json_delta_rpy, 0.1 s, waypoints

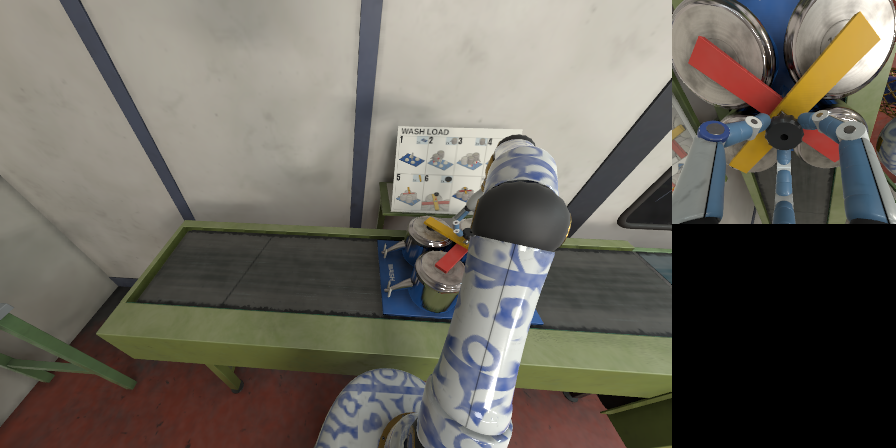R 542 -203 209, 1 0 -100, -80 60 -1, 36, tips 0 -26 145, 23 13 145, -23 13 145. Base. Camera 23 156 705, 73 4 -68, 6 -100 0

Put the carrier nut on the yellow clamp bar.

{"arm": {"position": {"x": -0.9, "y": 0.0, "z": -3.2}, "rotation": {"roll": 0.0, "pitch": 0.3, "yaw": -0.3}, "grip": 0.16, "thumb": {"thumb_x": 0.0, "thumb_y": 26.1, "thumb_z": -13.1}, "index": {"index_x": -32.4, "index_y": -18.4, "index_z": -21.0}, "middle": {"middle_x": 32.0, "middle_y": -19.7, "middle_z": -21.0}}, "base": {"forward": 0.0, "left": 0.5, "turn_left": 0.0}}
